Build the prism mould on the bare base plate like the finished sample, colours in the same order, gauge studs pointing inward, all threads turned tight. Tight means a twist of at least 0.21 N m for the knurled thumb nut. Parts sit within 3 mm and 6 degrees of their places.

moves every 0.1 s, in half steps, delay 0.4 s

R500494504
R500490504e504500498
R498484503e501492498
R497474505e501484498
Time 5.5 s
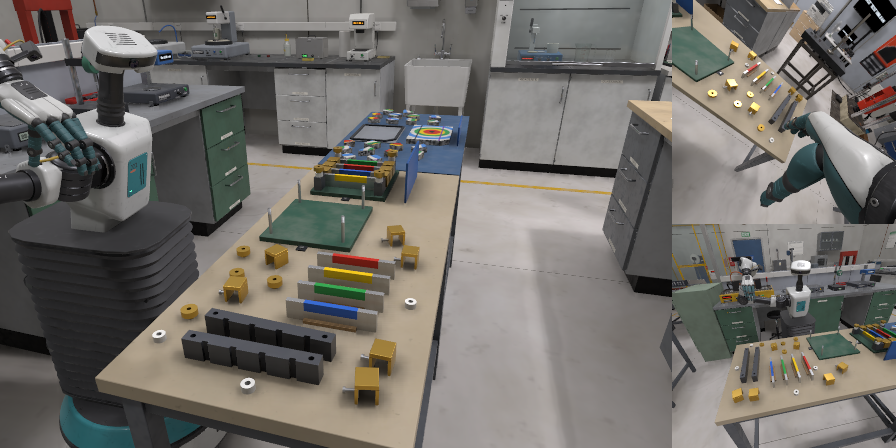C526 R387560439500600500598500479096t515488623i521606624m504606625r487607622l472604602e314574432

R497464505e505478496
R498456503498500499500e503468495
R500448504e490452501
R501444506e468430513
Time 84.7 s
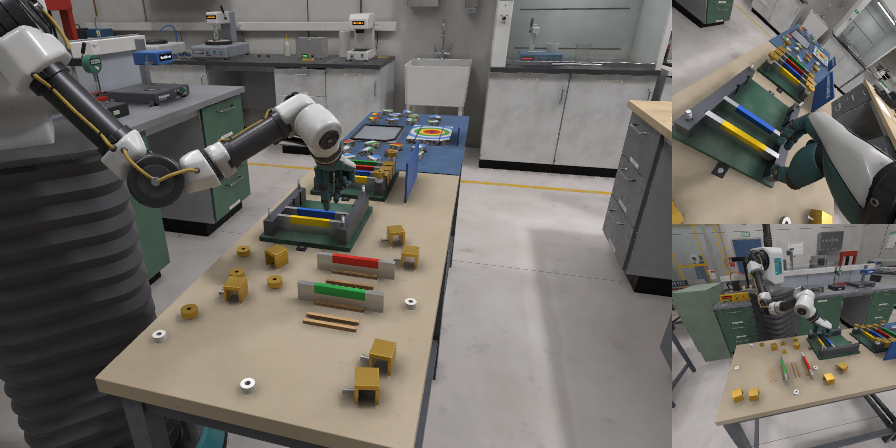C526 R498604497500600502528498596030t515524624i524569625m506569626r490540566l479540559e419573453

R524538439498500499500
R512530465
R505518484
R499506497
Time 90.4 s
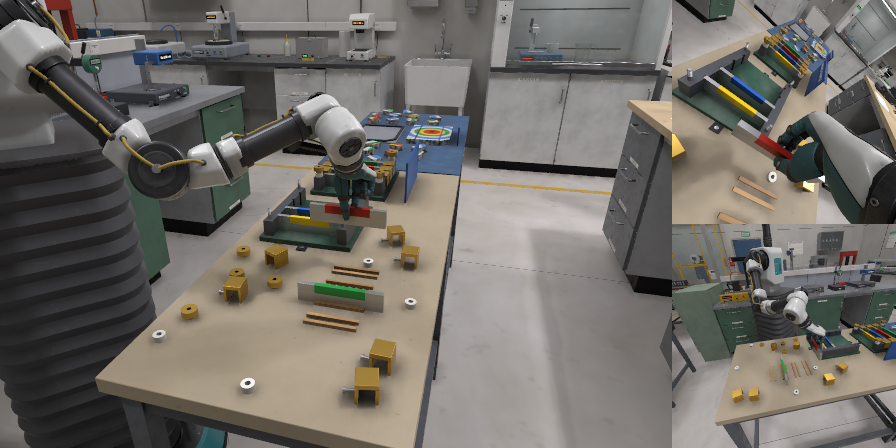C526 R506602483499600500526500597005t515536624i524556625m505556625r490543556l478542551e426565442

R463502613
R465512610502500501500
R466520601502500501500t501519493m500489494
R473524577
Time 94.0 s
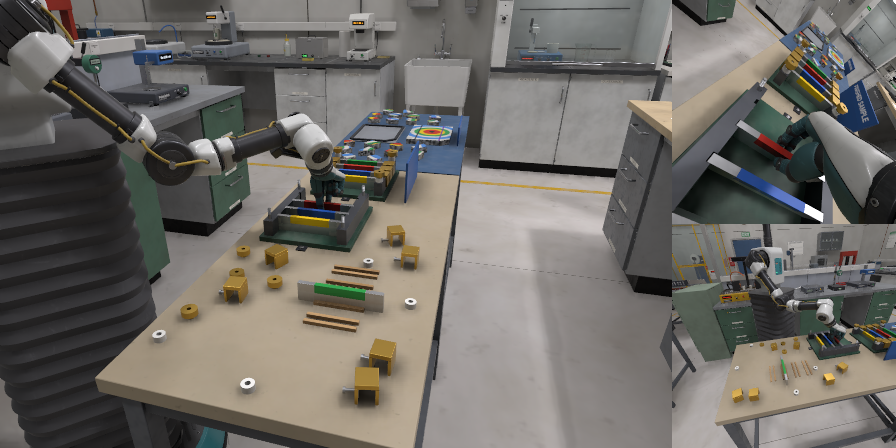C526 R491622534499600500526500596005t515536624i524556625m506556625r490543556l478542551e413572482

Rt500498500i500502500m500502500
Rt500496500i500504500m500504500
Rt500491499i501513500m500512499r500499502l500499501
Rt500489500i500512500m500513500r500496503l501498505
R497492501t500493500m500509500r500499505l500499503
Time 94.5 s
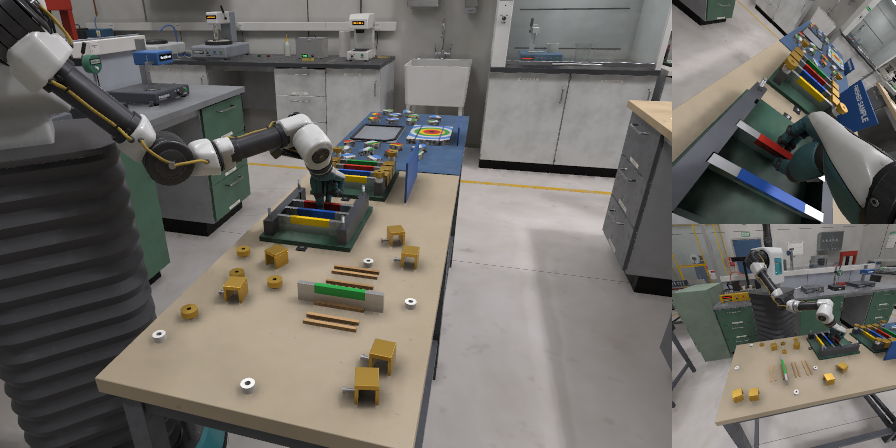C526 R491622534499600500527500596006t515535625i524556626m507556626r490543556l478542551e413572482

R497486501500498500500t500498500m500503500r500499504l501498505
R497472501r500501505l500500503
R497458501
R497442501r500500503l500500502
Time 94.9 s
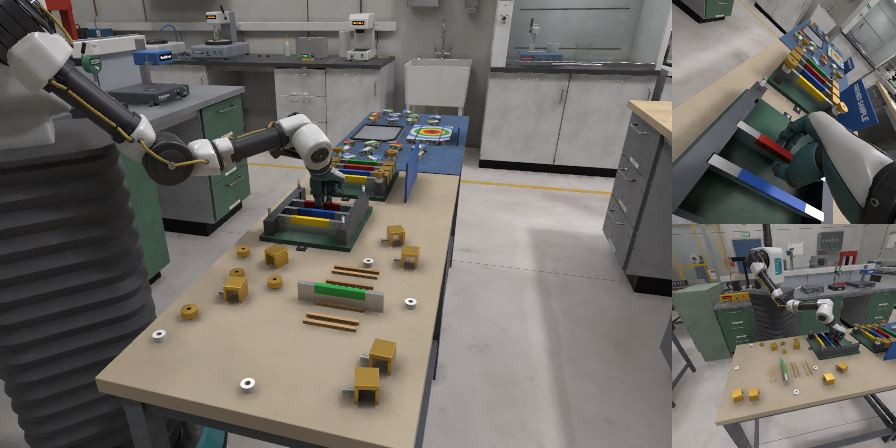C526 R490623534499600500527500596026t515526624i524567626m507567625r490541557l478541553e413572482

R497432501
R497432501r500500502
R497440501r500499501l500499501
R497454501
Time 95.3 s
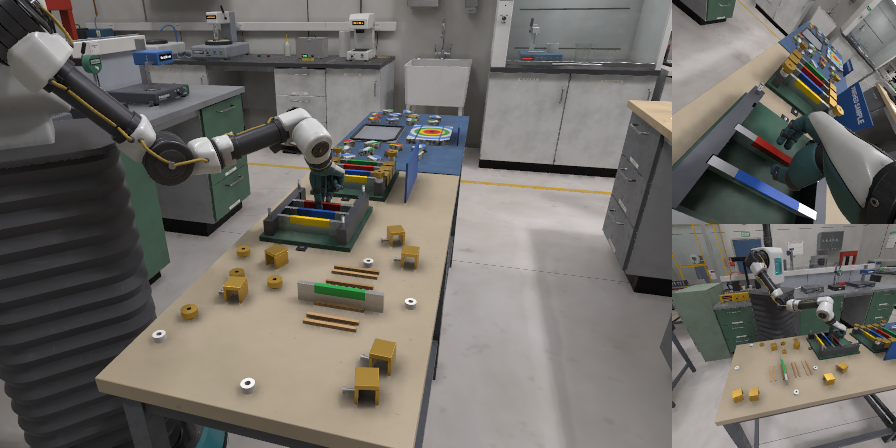C526 R491618534499600500526500596031t515524624i524570626m507570625r490541563l478540557e413572482

R497468501
R497484501l501500500
hold
hold
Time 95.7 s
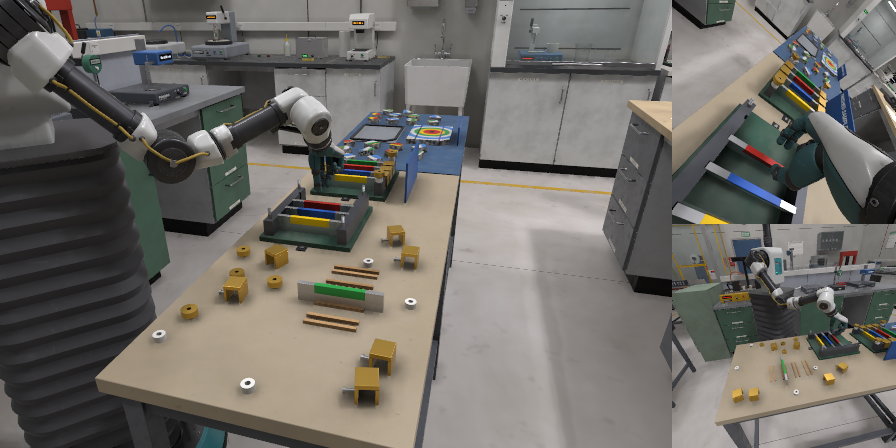C526 R490606534499600500526500596031t515524624i524570626m507570625r490541566l478540559e414571483

hold
R500498488
R501498472
R504500444
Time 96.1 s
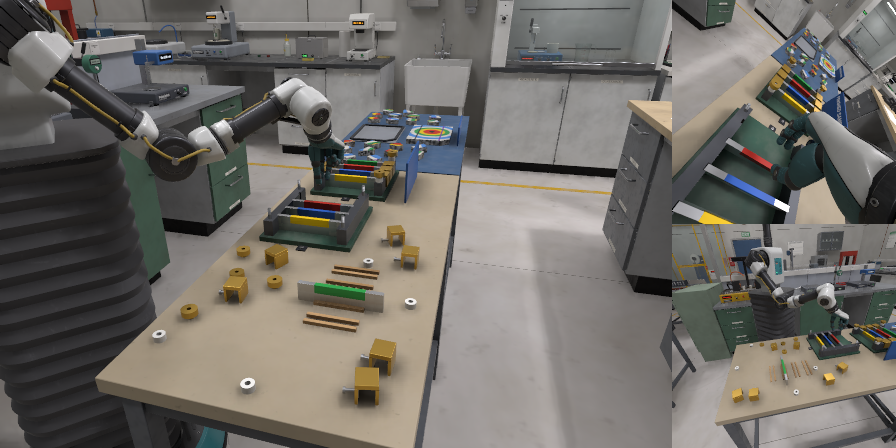C526 R490602534499600500526500596031t515524624i524570626m507570625r490540566l479539559e415570483

R507502420
R511504394
R513504381
R514504372
R514504375
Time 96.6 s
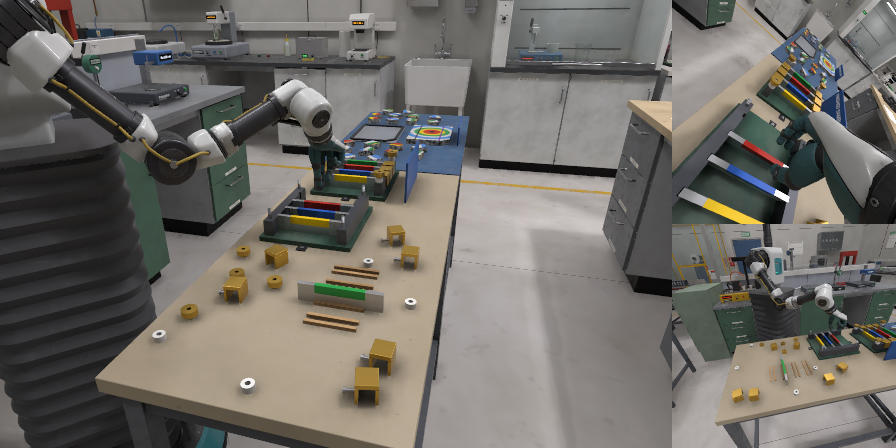C526 R491602529499600500526500596030t515524624i524570626m507570625r490540566l479539559e415572479

R514508375
R514510375
R514512375
R513514376
